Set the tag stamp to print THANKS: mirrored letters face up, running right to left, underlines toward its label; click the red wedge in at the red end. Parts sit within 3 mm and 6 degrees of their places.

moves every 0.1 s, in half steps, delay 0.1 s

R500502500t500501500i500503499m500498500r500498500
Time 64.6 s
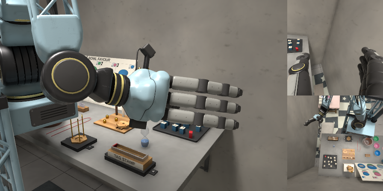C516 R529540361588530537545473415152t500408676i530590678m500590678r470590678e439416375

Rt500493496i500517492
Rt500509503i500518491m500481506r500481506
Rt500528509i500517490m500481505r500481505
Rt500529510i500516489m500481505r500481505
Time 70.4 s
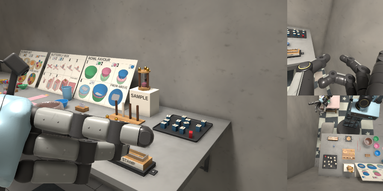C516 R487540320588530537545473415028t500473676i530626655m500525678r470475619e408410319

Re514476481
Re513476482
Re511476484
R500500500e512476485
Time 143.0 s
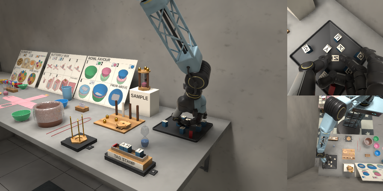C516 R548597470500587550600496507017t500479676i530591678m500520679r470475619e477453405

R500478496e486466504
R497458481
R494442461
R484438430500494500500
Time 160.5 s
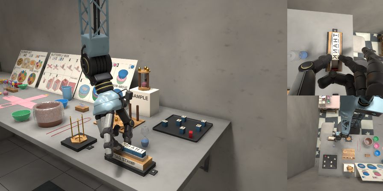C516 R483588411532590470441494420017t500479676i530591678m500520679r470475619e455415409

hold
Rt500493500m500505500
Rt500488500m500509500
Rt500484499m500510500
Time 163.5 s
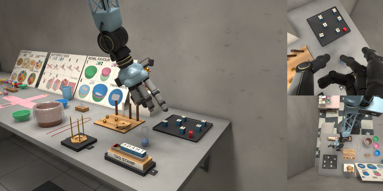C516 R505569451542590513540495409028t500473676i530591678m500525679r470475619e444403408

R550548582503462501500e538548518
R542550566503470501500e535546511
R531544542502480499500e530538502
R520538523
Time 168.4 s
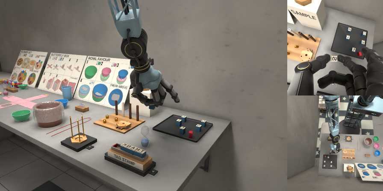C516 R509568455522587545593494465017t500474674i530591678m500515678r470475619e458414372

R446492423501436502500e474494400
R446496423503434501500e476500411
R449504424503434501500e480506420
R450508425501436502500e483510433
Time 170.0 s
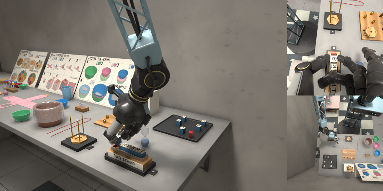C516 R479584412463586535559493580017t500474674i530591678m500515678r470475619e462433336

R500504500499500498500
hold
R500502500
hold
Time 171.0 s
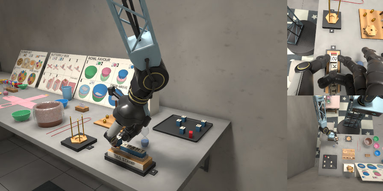C516 R480585412465586536561492579017t500474674i530591678m500515678r470475619e462433336

R505512497
R503512498
R502512499
R502510499
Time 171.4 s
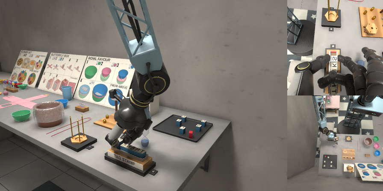C516 R481587412465586536561492579017t500474674i530591678m500515678r470475619e463435336

R503510498
R503508498
R502508499
R502506499
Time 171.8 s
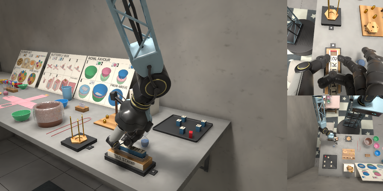C516 R482589411465586536561492579017t500474674i530591678m500515678r470475619e464436336

hold
hold
hold
Rt500498503m500510500
Rt500497505m500508499
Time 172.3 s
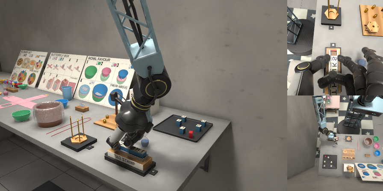C516 R482589411465586536561492579017t500474674i530591678m500515678r470475619e464437336

Rt500498505m500508498
Rt500498505m500506500
Rt500500502m500502501
Rt500502499
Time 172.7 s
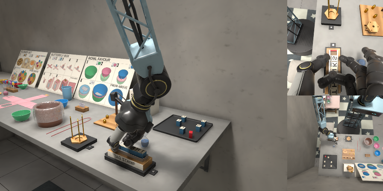C516 R482589411465586536561492579029t500471679i530591678m500523676r470475619e464437336

Rt500503495m500498501
Rt500497495
Rt500494495
Rt500498496
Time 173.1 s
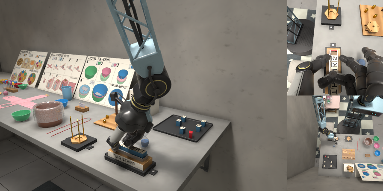C516 R482589411465586536561492579028t500472676i530591678m500523678r470475619e464437336

Rt500502499m500501500
Rt500504501
hold
R499496498t500502502m500501500
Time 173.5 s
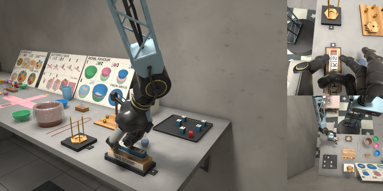C516 R482589411465586536561492579029t500471674i530591678m500524678r470475619e464437336

R498486497
R498472497
R498458501500502500500
R501448502500510500500
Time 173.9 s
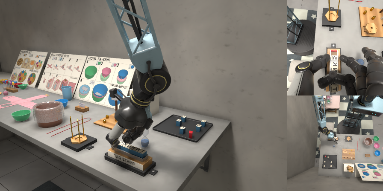C516 R481585411465586536561492579028t500473676i530591678m500524678r470475619e462434335

R503444505500522500500
R509452506501542502500
R511462510502560503500
R518472513502568503500
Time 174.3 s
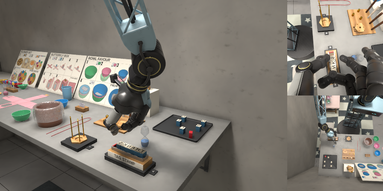C516 R483574412473586543576492564028t500473676i530591678m500524678r470475619e455424334

R521478518501570502500
R527484523503572501500
R528490525503572501500
R533492526503570501500
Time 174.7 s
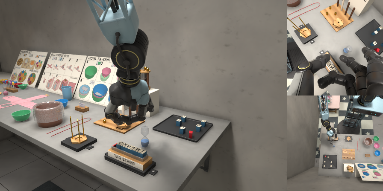C516 R489569417499585552599493513028t500473676i530591678m500524678r470475619e448416331

R535494532503570501500
R540498536502570499500
R544500539502570499500
R548502541503570498500
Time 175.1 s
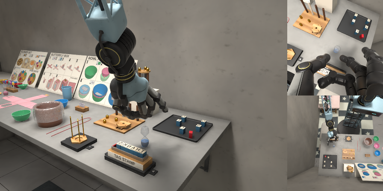C516 R496568422520585549595494471028t500473676i530591678m500524678r470475619e448415333

R550506544503570498500
R552510545501570497500
R557510552501568497500
R561512554501568497500
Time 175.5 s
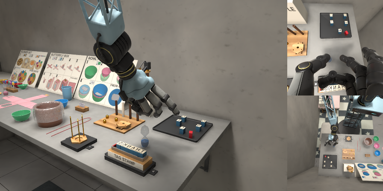C516 R507568431541584535570495429028t500473676i530591678m500524678r470475619e454418342

R564516552501570497500
R566522555500568496500
R568526558500568496500
R570532557500568496500
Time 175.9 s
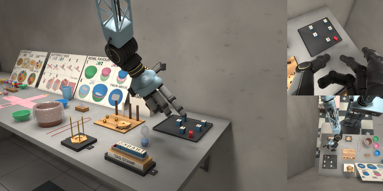C516 R520571441554583513529496405028t500473676i530591678m500524678r470475619e464424360

R571536552500566496500
R562540546498558497500e534560590
R552542536498548497500
R538540523499532498500
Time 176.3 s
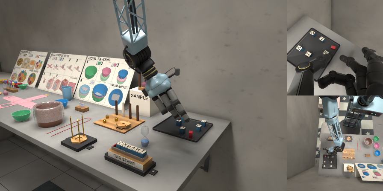C516 R535579450555582487482496402028t500473676i530591678m500524678r470475619e474440384

R526534514499516498500
R514524507
R507516503
R504510500
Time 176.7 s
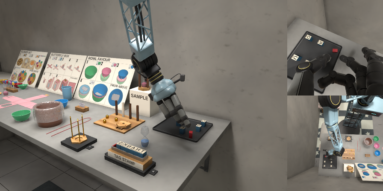C516 R538584452554582482475496403028t500473676i530591678m500524678r470475619e476445389

hold
hold
hold
R514508496
R528516492
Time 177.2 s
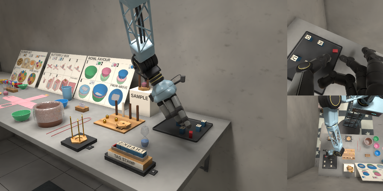C516 R539585452555582483475496403028t500473676i530591678m500524678r470475619e477446389

R537530488
R536538489
R526540493
R514538496
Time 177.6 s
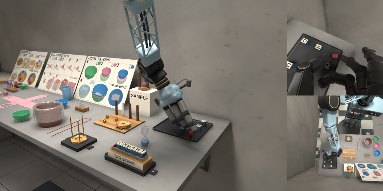C516 R545590450554582482475495403028t500473676i530591678m500524678r470475619e478451389

R503532498
R502524499
R501516502
R499510503
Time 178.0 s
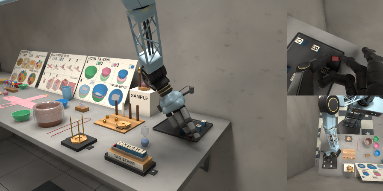C516 R547596449555582482475495403028t500473676i530591678m500524678r470475619e480456390

hold
hold
R499502498
hold
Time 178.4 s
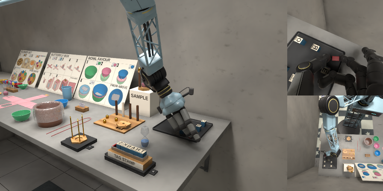C516 R547597449555582482475496403028t500473676i530591678m500524678r470475619e480457390

hold
hold
Rt500506500m500494500
hold
hold
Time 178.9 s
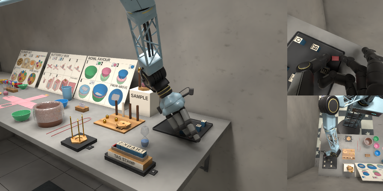C516 R547597449555582482475496403027t500474676i530591678m500524678r470475619e480457390

Rt500503500
Rt500504500m500497500
Rt500506499m500495500
Rt500507499m500494499
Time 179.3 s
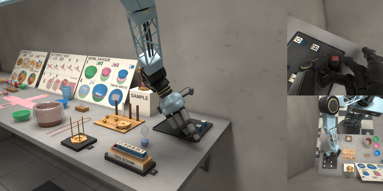C516 R547597449555582482475496403018t500478676i530591678m500520679r470475619e480457390

Rt500507498m500492498
Rt500507497m500490496
Rt500506497m500488495
hold
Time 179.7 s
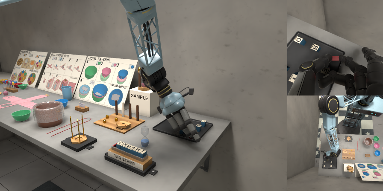C516 R547597449555582482475496403017t500480676i530591678m500520679r470475619e480457390

hold
R500492500e496482486
R500476500
R496450498
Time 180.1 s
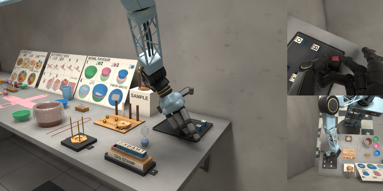C516 R547596449555582483476496403017t500479676i530591678m500520678r470475619e480457389

R487430494
R463412483500502500500
R439408472500506500500
R416418461500512500500e455400467
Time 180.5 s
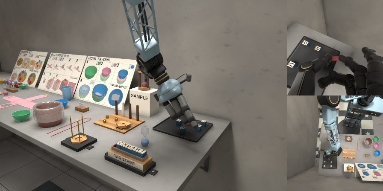C516 R542581447555582482475496403017t500479676i530591678m500520678r470475619e476445386

R400438455498516501500e454412470
R390460451498518501500e457424478
R385472450498518501500e459432484
R381484448498520501500e464440488
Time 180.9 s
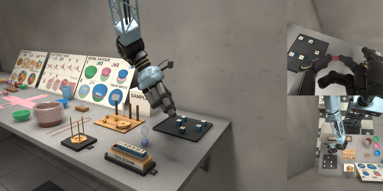C516 R522568438553581477465497406017t500479676i530591678m500519678r470475619e468429380

R382492445498520501500e467450490
R382504445498520501500e474460493
R382514445498520501500e482472497
R384526446497522502500e492488503
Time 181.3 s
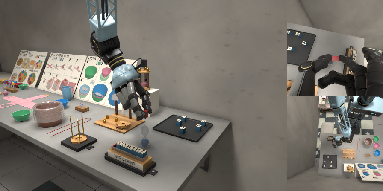C516 R498566427550581471453497412017t500479676i530591678m500519678r470475619e463420378

R393540448497522502500e504506507
R415558457499518503500
R443568467498512501500
R471564481
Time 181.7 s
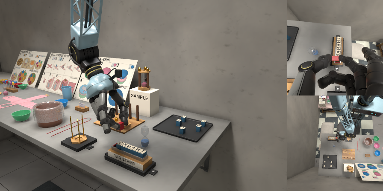C516 R478575417546582465443497418017t500479676i530591678m500519678r470475619e466424380

R488550493
R498530497
R501518497
R500510500
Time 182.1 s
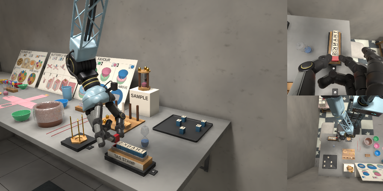C516 R476583415545581463441496419017t500479676i530591678m500519678r470475619e471433383

hold
hold
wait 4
R503504501501502502500
R503508501498506504500
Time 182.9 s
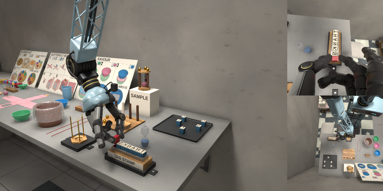C516 R476584415545581463441496419017t500479676i530591678m500519678r470475619e471434383

R504512500
R501514502498504501500e501498497
R500514500
R500514500
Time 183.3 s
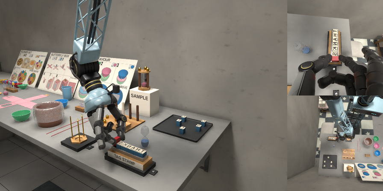C516 R476586416542582461439494421017t500479676i530591678m500519678r470475619e472436383

R500512500
R500510500
R500510500
R500510500
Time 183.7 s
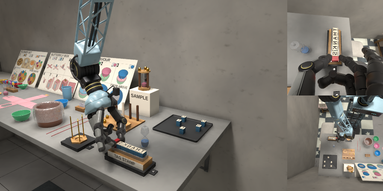C516 R476588415542582461439494421017t500479676i530591678m500520678r470475619e474438384

R500508500
Rt500500501m500498499
R500504500m500497499
Rm500496499
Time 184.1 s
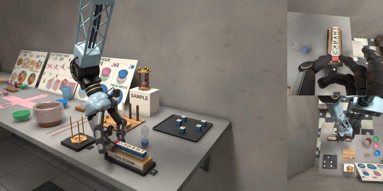C516 R476589415542582461439494421017t500479676i530591678m500520678r470475619e474439384

Rt500501499m500494498
Rt500503498m500492498
Rt500491499m500498499
Rt500486499m500501499
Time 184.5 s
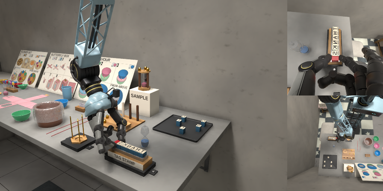C516 R476589415542582461439494421018t500478676i530591678m500520678r470475619e474439384

Rt500482500m500503499
Rt500494501m500506500
Rt500503501
Rt500508500m500502501
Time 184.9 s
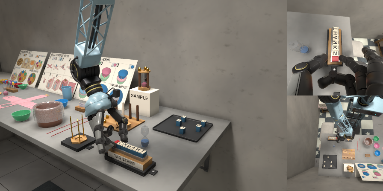C516 R476589415542582461439494421035t500464676i530591678m500522678r470475619e474439384

Rt500507500
Rt500505499m500499500
hold
hold
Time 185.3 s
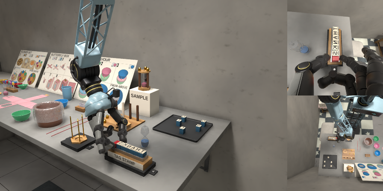C516 R476589415542582461439494421030t500471676i530591678m500525678r470475619e474439384

R501494502
R502484503
R508472516
R511470528
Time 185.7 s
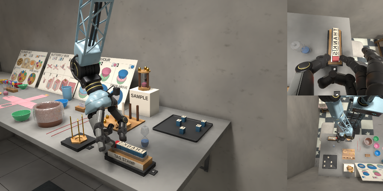C516 R477587416542582461439494421028t500473676i530591678m500524678r470475619e473438384

R513484532
R511502524
R508510512
hold
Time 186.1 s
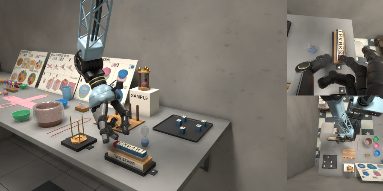C516 R479584421542582461439494421028t500473676i530591678m500524678r470475619e472435386

hold
hold
R500504500
R500508500e497494492
R498514501
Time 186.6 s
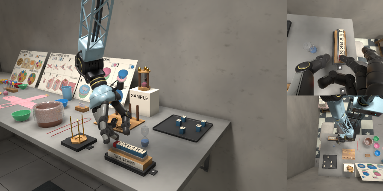C516 R479584421542582461439494421028t500473676i530591678m500524678r470475619e472435387

R500516500
R500516500m500501500
R500518500m500503502
R500522500m500505503
